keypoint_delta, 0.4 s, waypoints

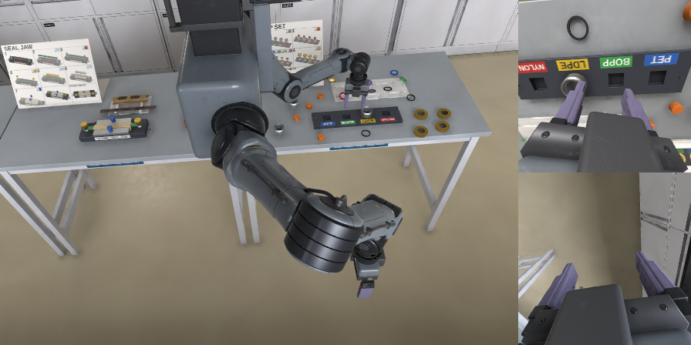R 201 1006 465, 0 100 0, 2 0 -100, 94. L 335 1172 1330, 1 100 0, -98 1 21, 59. Base. Camera 1265, -5 77 64, 100 6 0

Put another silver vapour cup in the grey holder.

R500500500 L402501479499500500499501500 B499501500
